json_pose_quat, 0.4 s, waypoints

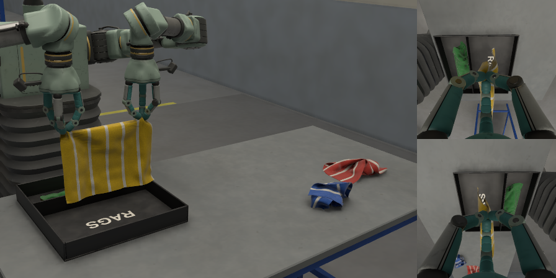R 515 -107 272, -1 0 -100, -87 50 1, 1, tips 0 -5 146, 7 8 146, -9 6 144. L 512 109 272, 0 1 -100, 87 50 0, 2, tips 0 6 146, 6 -6 146, -10 -7 144. Base. Camera 1595 -487 655, -75 56 -34, 59 81 4
{"right": {"position": [0.515, -0.107, 0.272], "rotation": [0.004, 0.501, -0.866, -0.003], "gripper": 0.001, "thumb": [0.000, -0.005, 0.146], "index": [0.007, 0.008, 0.146], "middle": [-0.009, 0.006, 0.144]}, "left": {"position": [0.512, 0.109, 0.272], "rotation": [0.004, -0.501, -0.866, -0.003], "gripper": 0.002, "thumb": [0.000, 0.006, 0.146], "index": [0.006, -0.006, 0.146], "middle": [-0.010, -0.007, 0.144]}, "base": [0.000, 0.000, 0.000]}

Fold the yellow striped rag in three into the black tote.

{"right": {"position": [0.514, -0.105, 0.272], "rotation": [0.005, 0.501, -0.865, -0.002], "gripper": 0.025, "thumb": [0.000, 0.019, 0.130], "index": [-0.021, -0.012, 0.121], "middle": [0.016, -0.010, 0.124]}, "left": {"position": [0.512, 0.110, 0.272], "gripper": 0.025, "thumb": [0.000, -0.018, 0.129], "index": [-0.023, 0.013, 0.120], "middle": [0.016, 0.009, 0.124]}}
